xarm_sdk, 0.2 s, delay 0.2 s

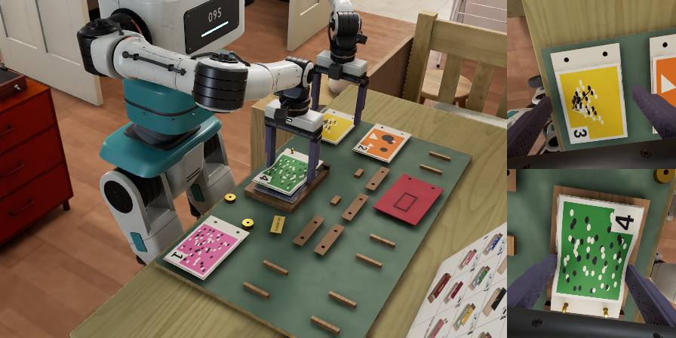R 354 14 51, 0 0 -100, -100 1 0, 101. L 331 309 59, 0 0 -100, 100 -1 0, 119. Base. Camera 863 -970 844, -43 69 -58, 84 54 1
right.set_servo_cartesian([353.7, 13.7, 50.8, -179.9, 0.2, -90.6])
right.set_gripper_position(669)
left.set_servo_cartesian([331.1, 308.9, 58.7, -179.8, 0.0, 89.4])
left.set_gripper_position(793)
base.move(0.0, 0.0, 0.0)

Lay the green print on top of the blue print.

right.set_servo_cartesian([353.6, 13.7, 50.7, -180.1, -0.3, -90.6])
right.set_gripper_position(775)
left.set_servo_cartesian([331.1, 309.0, 58.7, -179.8, 0.0, 89.4])
base.move(0.1, 0.0, 0.0)
